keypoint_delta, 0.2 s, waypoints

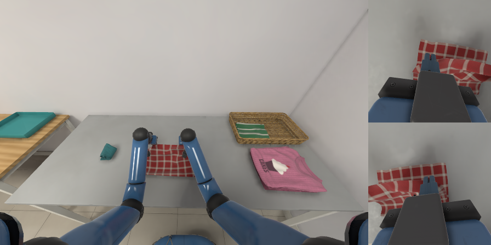R 15 649 513, -2 87 49, 100 0 2, 2. L -209 649 518, 2 88 48, 100 1 -5, 2. Base. Head 0 42. Camera 1601, 0 67 74, 100 0 0

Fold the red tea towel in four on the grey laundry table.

R499473465506494510498494510 L500463465496494510504494510 B500500500 E500501
